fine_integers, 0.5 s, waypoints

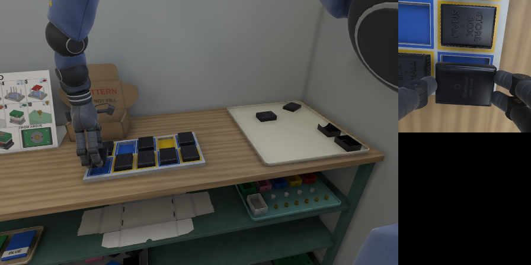R 517 -776 70, 0 0 -100, 4 100 0, 72, tips 0 -47 176, 15 47 178, -15 47 178. Base. Camera 337 -80 498, -20 -85 -49, -97 24 -2
51705,-77595,6993,682,31406,-11,7156,0,-4732,17626,1517,4682,17779,-1517,4666,17759,0,0,0

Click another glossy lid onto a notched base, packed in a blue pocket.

51552,-77572,5680,680,31401,-10,5729,0,-1984,17038,1517,2504,17427,-1517,2487,17404,-4,1,0
